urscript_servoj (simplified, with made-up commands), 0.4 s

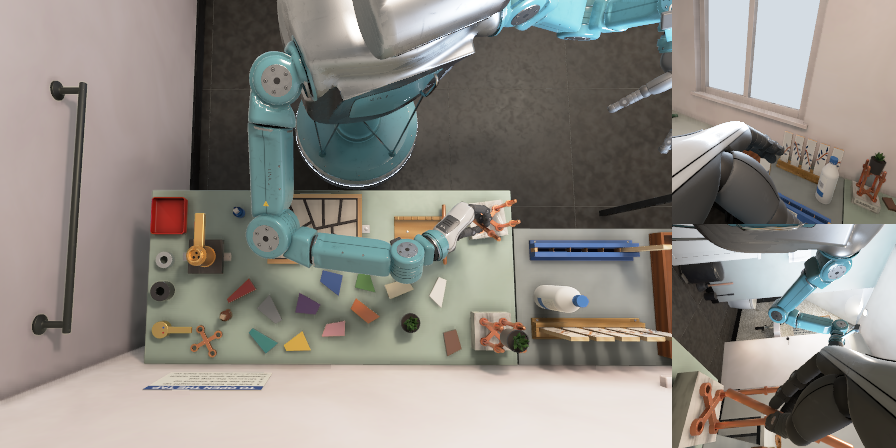R joints 77 27 -67 97 116 -46 -97, 508 73 147, 32 67 -67, -65 67 36, 4, tips 15 36 124, 21 55 126, 4 56 125. L joints 19 48 54 133 84 -91 58, 440 375 307, 38 -69 -62, -91 -41 -11, 96, tips 15 12 123, 21 -106 124, 4 -106 125. Torso joints 150. Base. Camera 496 -254 1111, -10 3 -99, 35 94 -1
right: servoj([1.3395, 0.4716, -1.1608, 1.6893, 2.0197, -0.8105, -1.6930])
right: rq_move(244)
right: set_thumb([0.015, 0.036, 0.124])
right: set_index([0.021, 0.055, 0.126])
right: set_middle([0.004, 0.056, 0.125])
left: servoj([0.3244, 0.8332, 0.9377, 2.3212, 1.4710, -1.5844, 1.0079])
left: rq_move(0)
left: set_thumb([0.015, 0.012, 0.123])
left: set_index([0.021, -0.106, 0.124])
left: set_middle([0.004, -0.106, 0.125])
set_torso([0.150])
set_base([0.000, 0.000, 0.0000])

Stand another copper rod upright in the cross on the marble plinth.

right: servoj([1.3327, 0.4015, -1.1285, 1.6479, 1.9639, -0.8669, -1.9470])
right: rq_move(255)
right: set_thumb([0.015, 0.046, 0.120])
right: set_index([0.020, 0.047, 0.123])
right: set_middle([0.004, 0.052, 0.124])
set_base([0.000, 0.000, -0.0004])
